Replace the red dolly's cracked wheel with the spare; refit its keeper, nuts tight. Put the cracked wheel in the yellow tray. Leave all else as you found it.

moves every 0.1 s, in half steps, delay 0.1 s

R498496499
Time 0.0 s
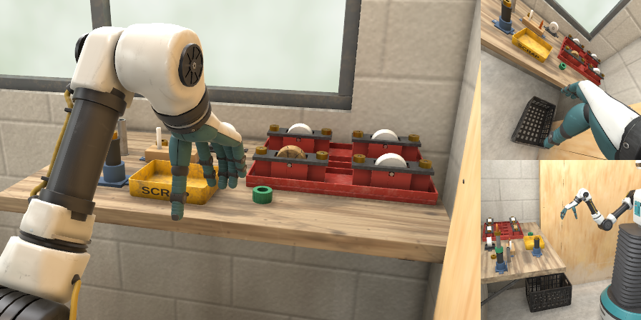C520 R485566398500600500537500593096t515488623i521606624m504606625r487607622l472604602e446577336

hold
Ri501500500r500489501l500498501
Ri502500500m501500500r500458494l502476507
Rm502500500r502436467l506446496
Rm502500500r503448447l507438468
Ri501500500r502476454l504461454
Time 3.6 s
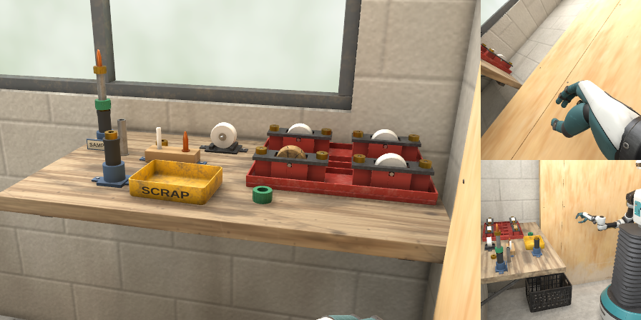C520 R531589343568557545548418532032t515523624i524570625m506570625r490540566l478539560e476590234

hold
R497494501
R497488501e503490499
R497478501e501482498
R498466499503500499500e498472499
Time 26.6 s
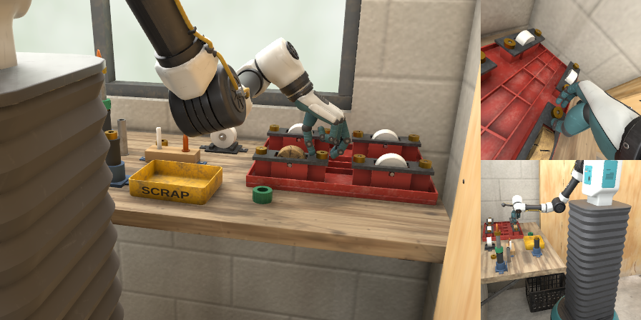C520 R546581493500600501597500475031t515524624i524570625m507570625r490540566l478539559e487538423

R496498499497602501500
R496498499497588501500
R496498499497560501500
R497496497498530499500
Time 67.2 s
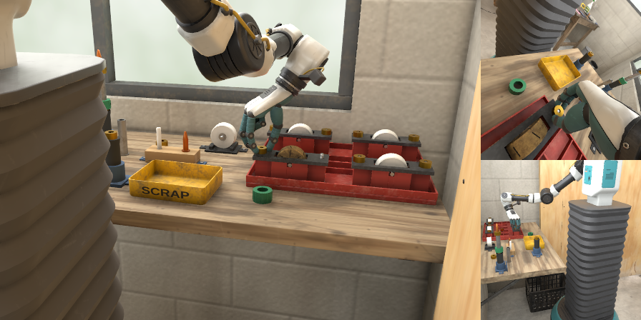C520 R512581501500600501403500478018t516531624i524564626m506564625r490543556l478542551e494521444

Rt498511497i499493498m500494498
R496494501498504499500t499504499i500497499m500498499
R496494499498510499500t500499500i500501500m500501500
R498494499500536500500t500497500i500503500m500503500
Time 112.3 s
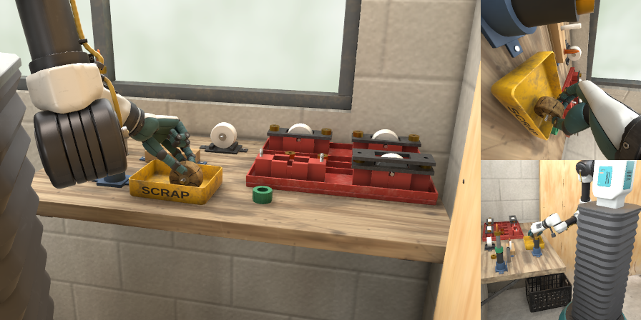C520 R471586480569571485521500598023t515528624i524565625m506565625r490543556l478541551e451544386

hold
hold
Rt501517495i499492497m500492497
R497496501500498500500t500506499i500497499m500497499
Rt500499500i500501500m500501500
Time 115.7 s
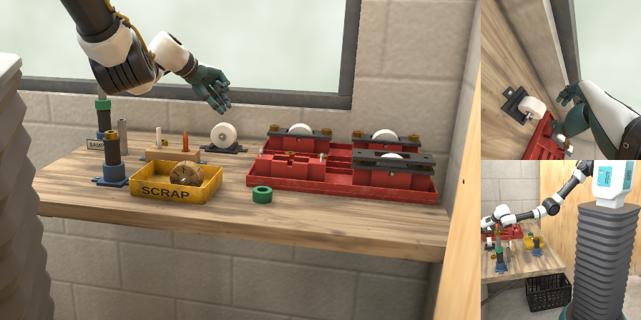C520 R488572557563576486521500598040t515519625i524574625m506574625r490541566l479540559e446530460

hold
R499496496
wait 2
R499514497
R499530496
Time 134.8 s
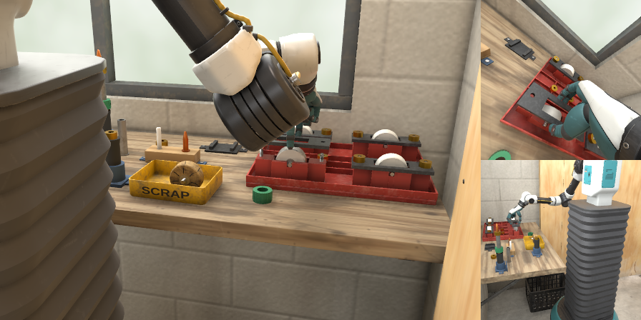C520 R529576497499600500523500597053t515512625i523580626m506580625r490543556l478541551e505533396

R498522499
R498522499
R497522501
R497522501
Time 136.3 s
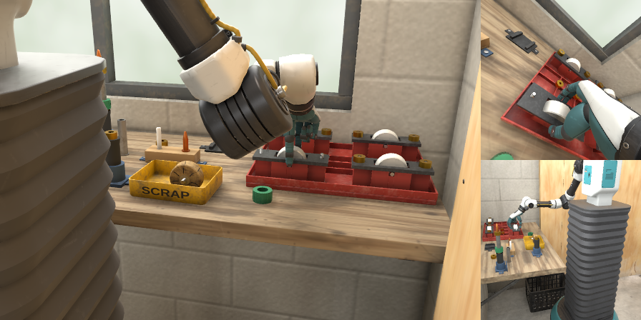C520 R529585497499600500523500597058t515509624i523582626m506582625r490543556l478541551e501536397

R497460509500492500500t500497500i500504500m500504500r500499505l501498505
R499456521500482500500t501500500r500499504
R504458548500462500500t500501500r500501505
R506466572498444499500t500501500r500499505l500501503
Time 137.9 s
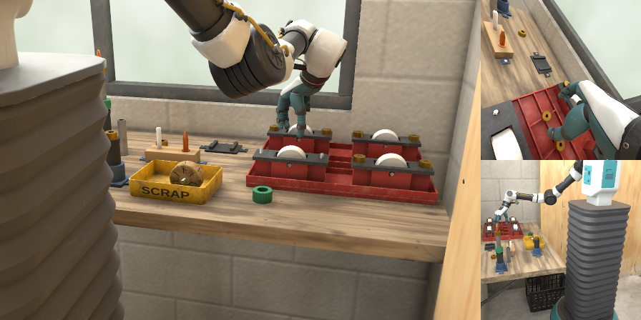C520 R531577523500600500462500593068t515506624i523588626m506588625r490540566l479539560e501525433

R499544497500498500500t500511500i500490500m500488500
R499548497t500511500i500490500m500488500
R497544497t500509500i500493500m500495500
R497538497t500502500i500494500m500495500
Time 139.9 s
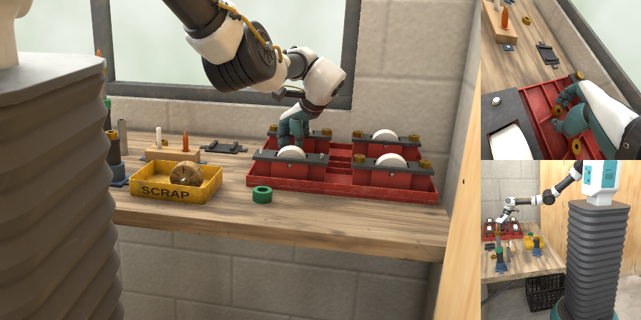C520 R531592522500600500461500592031t515524624i524569626m506570626r490540566l479539560e498524438

Rt500504500i499494500m500495500
Ri499494500m500495500
Rt500499500i500499499m500494499
Rt500503499i500497499m500498499
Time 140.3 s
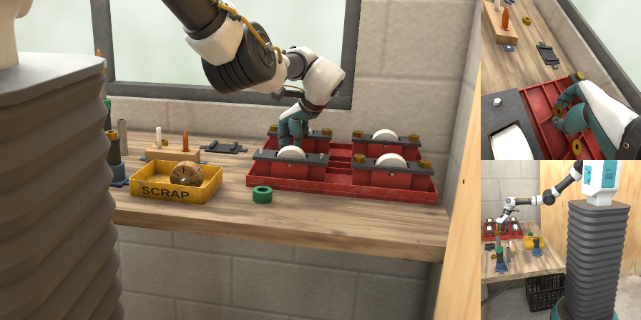C520 R531592522500600500461500592021t515527624i524563626m506564626r490540566l479539560e498524438

Rt501509498i499495498m500498498r500500498l500500499
R498482499t501515496i499493498m500497498r500500497l501500497
R496468499500498500500t501512498i499495499
R497450497500484500500i499494499r500500497
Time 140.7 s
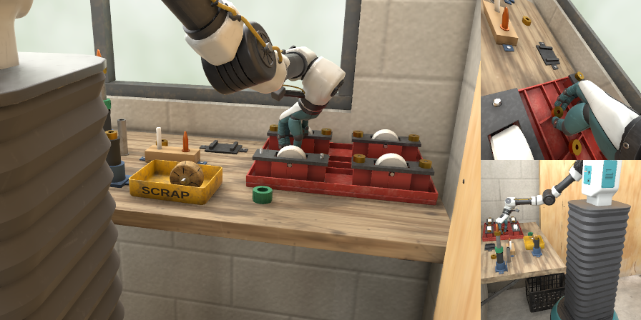C520 R531591522500600500461500592019t515528624i524562625m506562625r490540565l479539559e498524437

R494438492500466500500t502510498r500500497l501500497
R485426482500440500500i499493498
R471428468500422500500t502512496m499495498r500500497
R454448450500408500500t502514496i499492497m499494498r500500497l500500498
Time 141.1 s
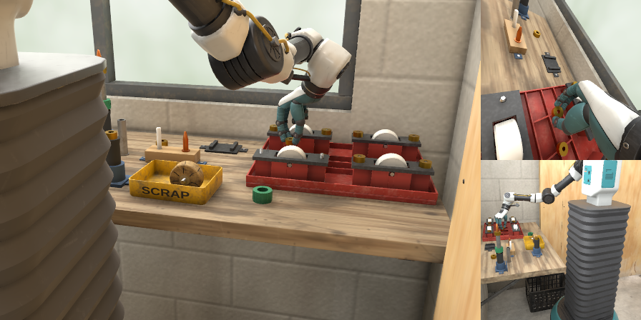C520 R530581521500600500443500582019t515528624i524562626m507562625r490540561l479539555e501521438

R444472436500402500500i498492497l500500498
R436488429499404502500m500494498r500501497l500500498
R436494429497412501500l500501498
R444496438497432501500
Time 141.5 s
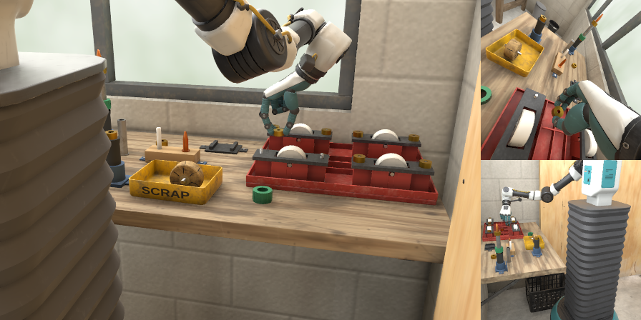C520 R522574512501600501409500541018t515529624i524562626m506562625r490540559l479539553e502520439

R456498451497452501500
R473498469499476502500r499501499l500501499
R486498485500490500500
hold
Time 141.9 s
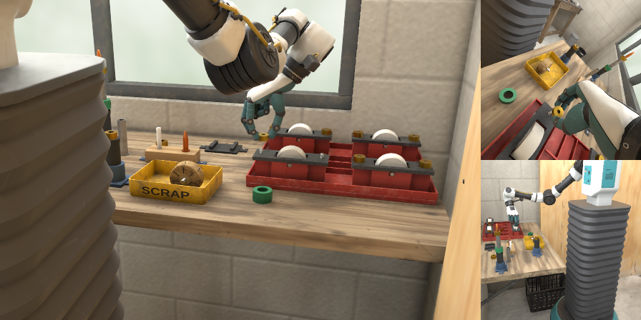C520 R513574502500600500400500500018t515529624i524562626m506562625r490541557l479540551e499525436

Rr500502499l500501500
R498496499
R498500499499498502500
R498506499499494502500
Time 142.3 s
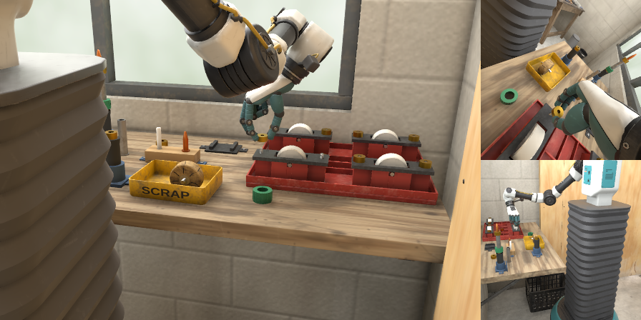C520 R512574501500600500400500498018t515529624i524562626m506562625r490543556l478542551e499525436

R496514499500488500500
R496518499501484498500
R496518499500484500500
R497516497500484500500
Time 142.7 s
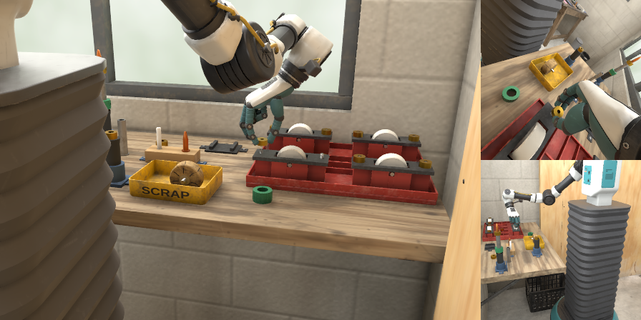C520 R512577501500600500400500491018t515529624i524562626m506562625r490543556l478542551e497524439

R497512497500488500500
R497508497501490498500
R499504497501504498500
R499500497500526500500
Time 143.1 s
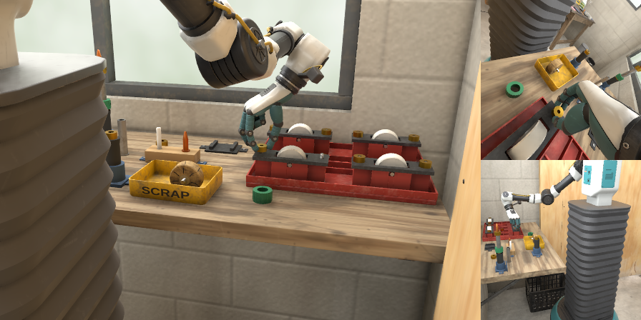C520 R512580501500600500402500482018t515529624i524562626m506562625r490543556l478542551e495523442

R501498498500558500500
R501498498501588498500
R501496498501608498500
R501496498500618500500
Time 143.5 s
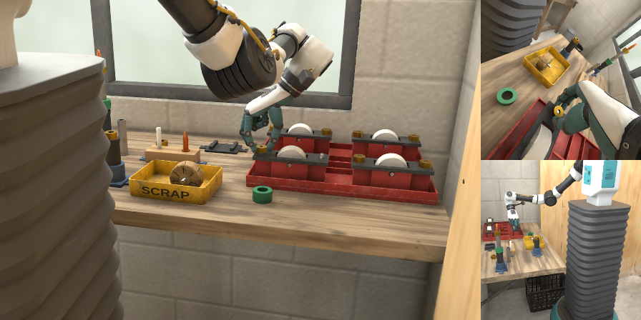C520 R512581501500600500401501515018t514529624i524562626m506562625r490543556l478542551e499527432

R501498498500618500500
R501498498502616501500
R501498498503610499500
R499498497503608499500
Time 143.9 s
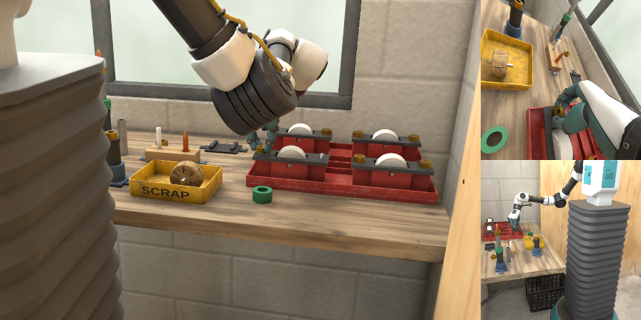C520 R512581501500600499440501580018t514529624i524562626m506562625r490543556l478542551e503533409

R498498499501610498500
R498498499500612500500
R500498500501612498500
R500498500501616498500
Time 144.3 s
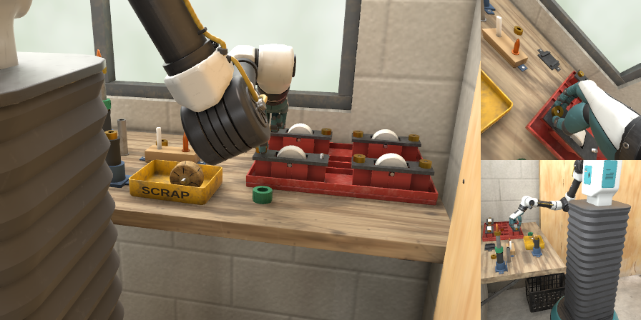C520 R512581501499600500508500600018t515529624i524562626m506562625r490543556l478542551e492541400

R500498500499620497500
R500498500499622497500
R500498500499624497500
R500498500499624497500
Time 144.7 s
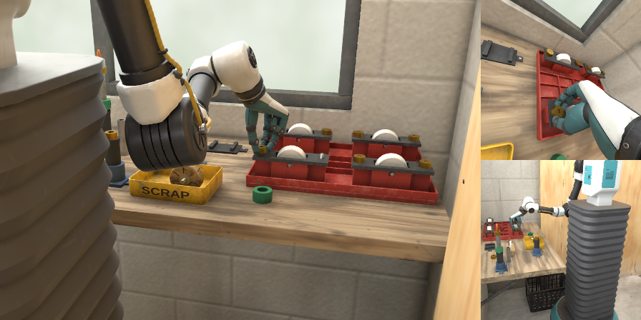C520 R512581501499600500576501565018t515529624i524562626m506562625r490543556l478542551e471547409

R500498500498624499500
R500498500498624499500
R500498500498624499500
R498496499499614497500t504514496m500495498
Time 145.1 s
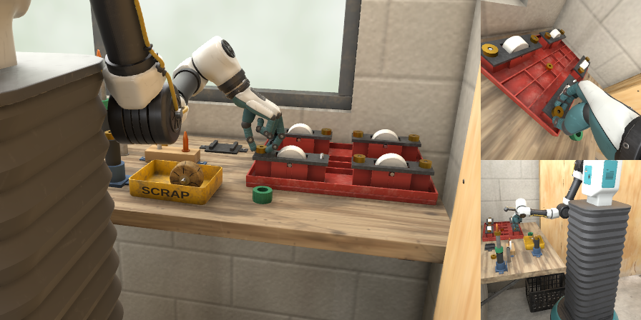C520 R512581501499600500599501487018t514529624i524562625m506562625r490543556l478542551e463543428

R498496499498596499500
R500496500500566500500
R501496498500534500500
hold
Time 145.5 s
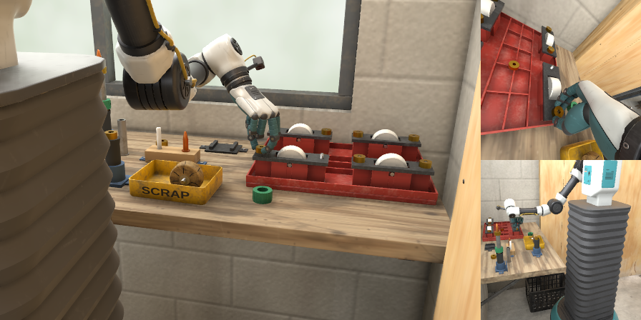C520 R512581501500600499571499430018t514529624i524562625m506562625r490543556l478542551e465534444

hold
hold
hold
R500496500502496501500t503511497i499494498m500496498
R500494500502488501500t501504499i500498499m500499499
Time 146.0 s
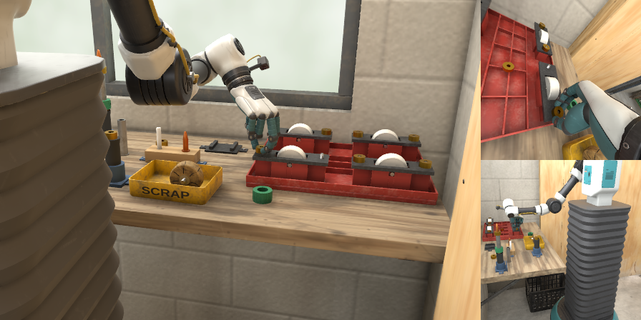C520 R512581501500600499568499427018t515529624i524562625m506562625r490543556l478542551e466533445

R498494499502462501500t500499500i500501500m500501500
R497494501500434500500t500497500i500503500m500503500
R498494499500406500500t500495500i500505500m500505500
R498494499500390500500t500495500i500508500m500507500r500498504l500498504
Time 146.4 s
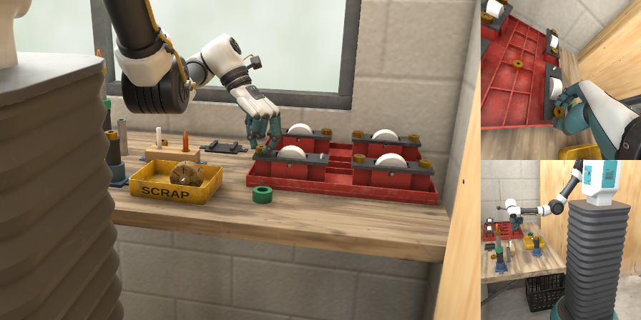C520 R512581501500600500578500438021t514527624i524563625m506563625r490543556l478542551e464537440

R497496497502384501500t500498500i500506500l500499503
R499496497503382499500i500503500m500503500r500498507l501498506
R499496497503382499500l500500503
R498498499500382500500t501501500m500499500r500500504l500500503
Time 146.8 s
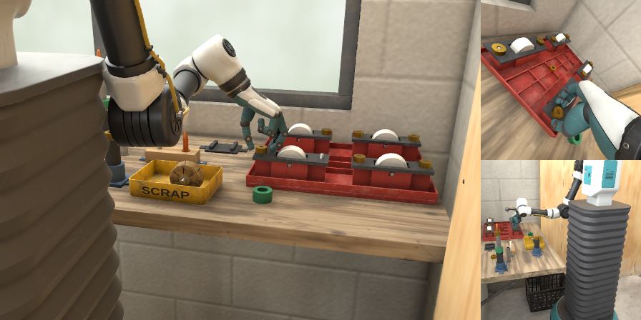C520 R512580501499600500599501516032t514523624i524570625m506570625r490541560l478540554e464546421

R498498499500382500500r500500502l500500502
R498498499502380501500r500500502
R496498499502382501500r500500502
R496498499501384503500l501500501
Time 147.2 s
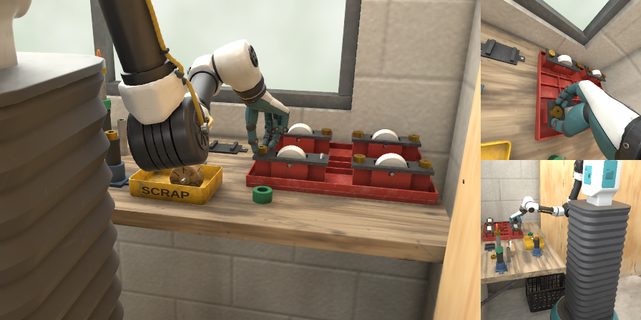C520 R512580501500600499566500575031t515524624i524570625m506570625r490541564l478540558e477546405

R496498501499388502500
R497496501499390502500
R499496502499390502500l500499501
R500496500499392504500
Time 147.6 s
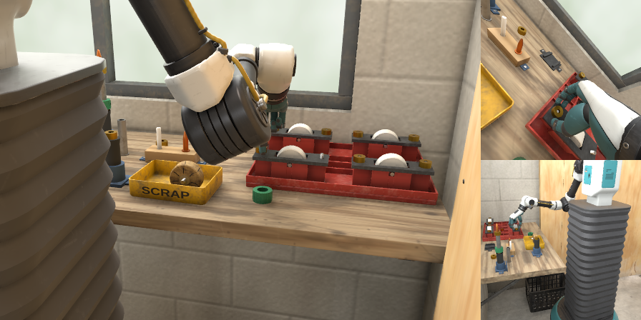C520 R512581501501600499486501599031t515524624i524570625m506570625r490541566l479540559e496539401

R500496500501392504500
R498498499501388504500
R497498501499386502500
R496498501499382502500
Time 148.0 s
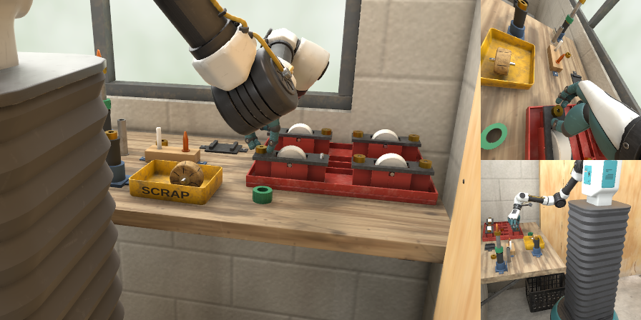C520 R512581501501600500430501571031t515524624i524570625m506570625r490541566l478539560e504532414

R496496501499388502500
R494496498497404501500
R494496498497430501500
R495496496497462501500
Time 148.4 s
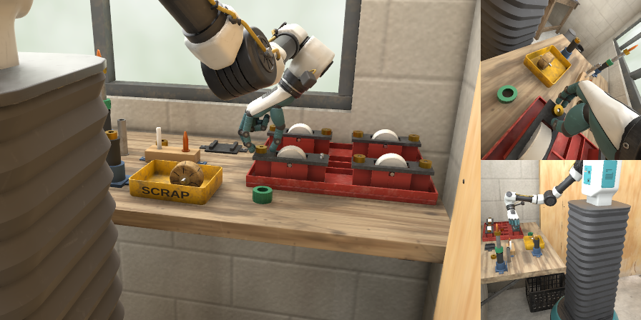C520 R512581501500600501400500498031t515524624i524570625m506570625r490541566l478539560e497525438

hold
hold
hold
Rt500504500i500495500m500495500
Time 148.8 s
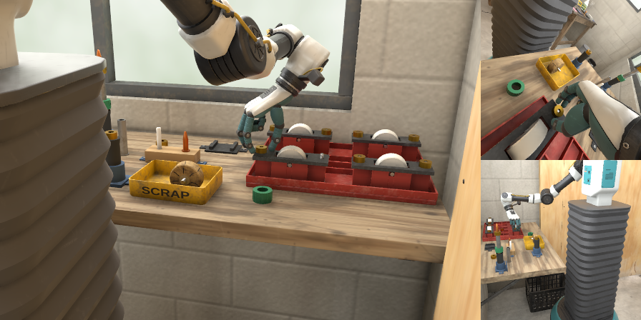C520 R512581501499600500402499481031t515524624i524570625m506570625r490541566l478539560e495522444

R498496499501502498500
Rt500504500i500495500m500495500
Rt500504500i500495500m500495500
R499496496500502500500i500497500m500495500
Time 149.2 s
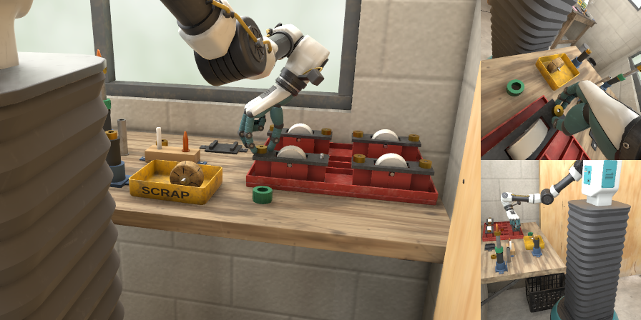C520 R512581501500600500402500482023t515527624i524566626m506565625r490541566l478539560e494522443

Rt500504500i499500500m500499500
R499496496500508500500t500504499i499497499m500498499
R499496497501514498500t501509497i499494498m500495497r500500497l501500498
R499496497501532498500
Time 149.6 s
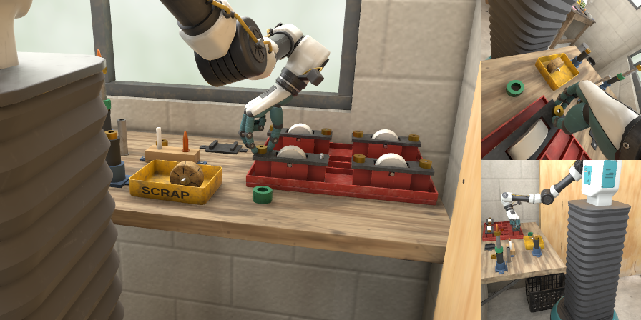C520 R512581501500600500401500484020t515529624i524565626m506564626r490541566l478539560e495523443

R499496497500552500500i499493498r500500497l501501497
R499496497500582500500t502510497m500494497r500500497l501500497
R499496497500604500500t502511497i499493498m500493497
R499496497500616500500i499492498r500500497l500500498
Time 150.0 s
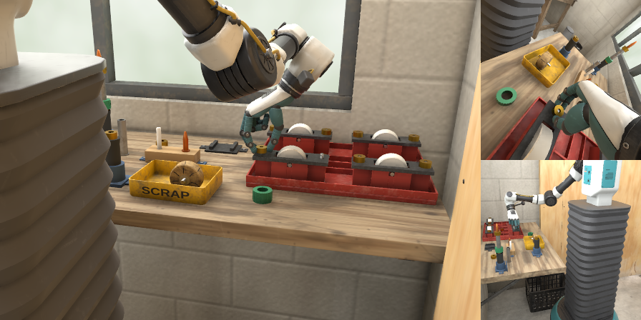C520 R512582501501600499401501517018t515530624i524564625m506563625r490541562l479540557e499527432

R499496497502616501500t502511497r500500497l500500498
R497496497503612499500l500500498
R497496497503608499500r500501497l500501498
R496496499503608499500
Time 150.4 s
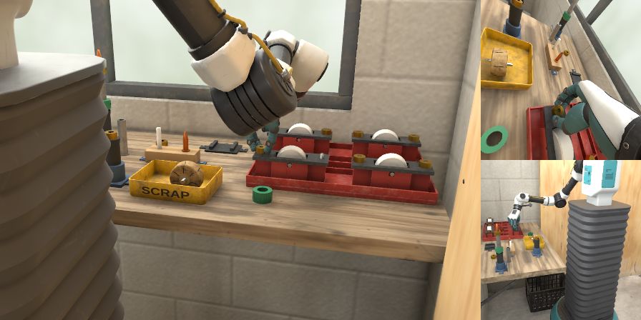C520 R512582501501600499440501580018t515530624i525564625m506563625r490540559l479539554e503533408

R498496499502610501500
R498496499501612498500r499501499l500501499
R498496499501614498500
R497496501501616498500
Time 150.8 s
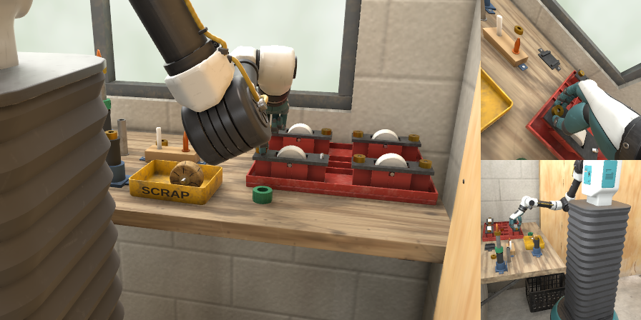C520 R512582501499600499508501600018t516530624i525564625m507563625r490541557l479541552e492541400

R497496501501618498500r500501499l500501499
R497496501499620497500
R497496501499622497500
R499496502499622497500
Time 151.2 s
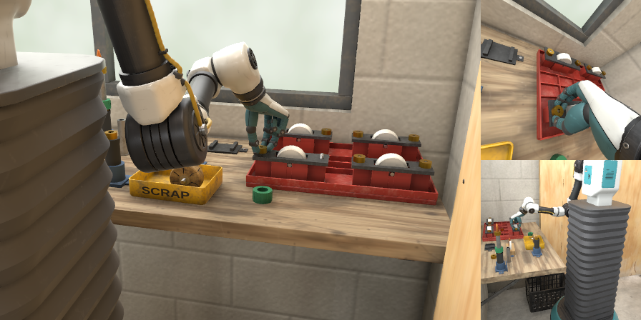C520 R512582501499600500569500573018t516530624i525563625m507562625r490542556l478542551e471547408

R499494502499620497500
R499494502498620499500
R499494502498620499500t502514496i498495498m499495498
R500494500498616499500
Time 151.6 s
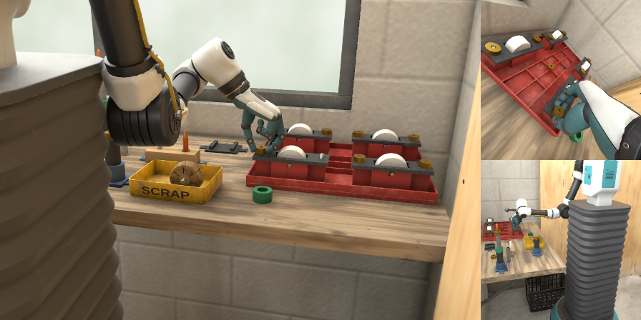C520 R512582501500600500600500500018t515529624i524562625m506562624r490543556l478542551e463544427

R500494500499600497500
R500494500498574499500
R501494498498540499500
hold
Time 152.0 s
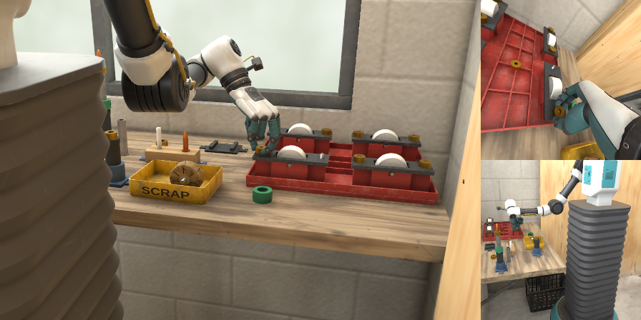C520 R512582501501600500572500431018t514529624i523563625m505562625r490543556l478542551e465535443

hold
hold
R500492500500496500500t503508498i500497499m500497499
R500492500500488500500t500501500i500499500m500499500
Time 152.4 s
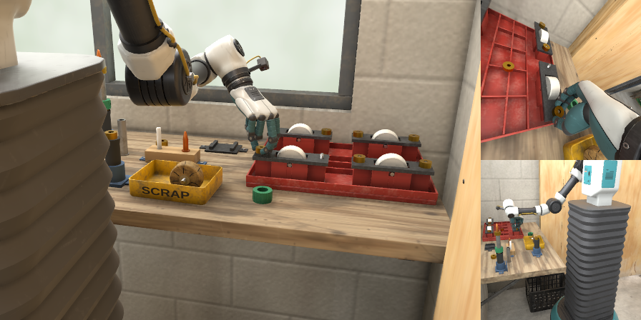C520 R512582501501600500568499426018t514529624i523563625m505562625r490543556l478542551e465533445

R500492500500462500500t500498500i500502500m500502500
R500492500500434500500t500496500i500504500m500504500
R499494497499406502500i500505500m500504500
R497494497499390502500t500498500m500503500
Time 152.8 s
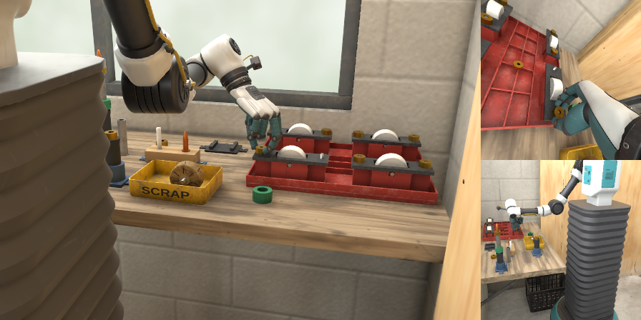C520 R512581501501600500582499443023t514526624i523564625m505564625r490543556l478542551e464537440

R497496497500382500500
R497496497501382498500i500501500m500502500r500500503l501498502
R499496497500382500500i500501500r500499504l500499503
R498496499500380500500t501500500i500501500m501502500r500498507l501498506
